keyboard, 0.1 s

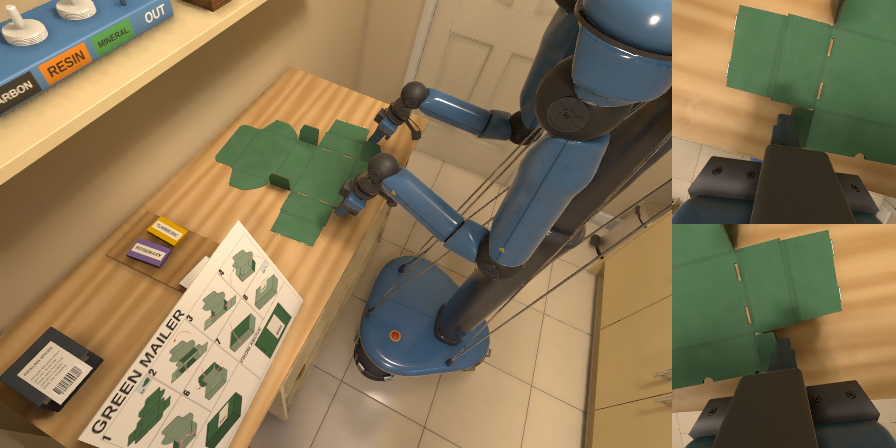R 200 831 926, -34 93 16, 39 -2 92, 0. L 86 832 623, -36 93 11, 32 1 95, 0. Base. Camera 889, 7 82 57, 100 -9 0

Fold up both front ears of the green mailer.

R> a4 r5 s8 q1 L> d3 r4 w8
